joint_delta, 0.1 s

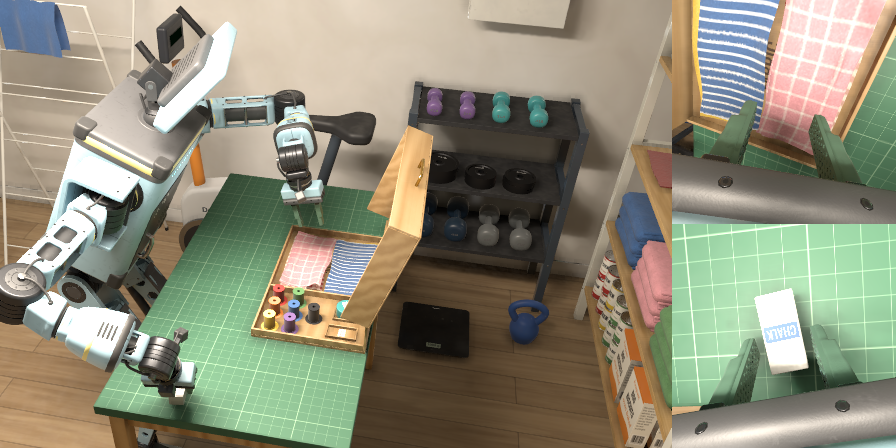R joints 95 100 -95 106 113 -69 -101, 301 -494 34, -5 42 -91, 99 14 1, 48. L joints 117 25 -90 106 -102 89 -9, 501 71 155, 25 1 -97, -97 0 -25, 50. Torso joints 426. Base. Camera 796 -1520 1280, -11 81 -57, 98 17 4

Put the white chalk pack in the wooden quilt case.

R494496494496499512496500 B500500500
